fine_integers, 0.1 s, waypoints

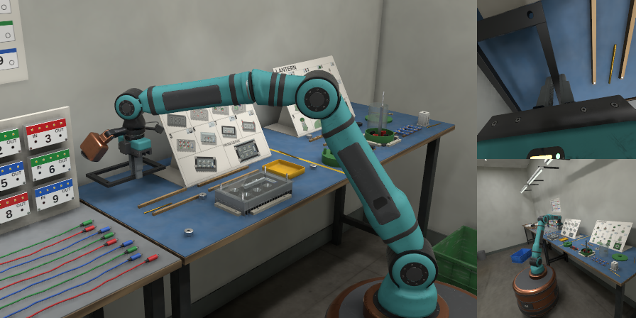R 786 461 67, -1 0 -100, -100 5 1, 13. Base. Camera -512 1446 730, 62 -70 -36, -75 -66 1
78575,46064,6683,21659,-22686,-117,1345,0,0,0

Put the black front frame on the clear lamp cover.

74009,46707,12325,21677,-22698,-97,0,-9,85,-1
